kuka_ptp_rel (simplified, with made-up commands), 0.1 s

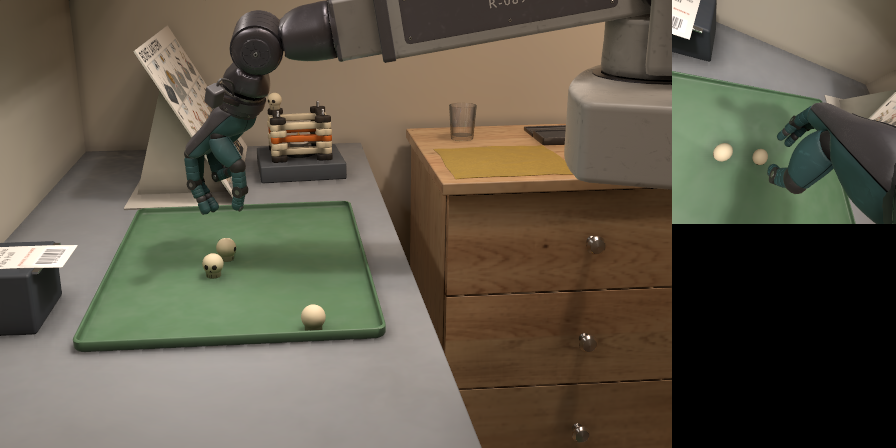R joints -20 81 34 -14 -60 36, 593 176 85, -21 4 -98, 96 -18 -21, 37, tips 15 22 122, 24 74 123, 7 73 123, -8 31 78, -18 32 70. Torso joints 709. Base. Camera -7 1170 431, 38 -87 -31, -92 -39 -2

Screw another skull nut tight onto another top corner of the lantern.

PTP_REL {A1 -1.32, A2 -0.65, A3 1.3, A4 1.15, A5 1.08, A6 -2.67}
GRIP(37.1)
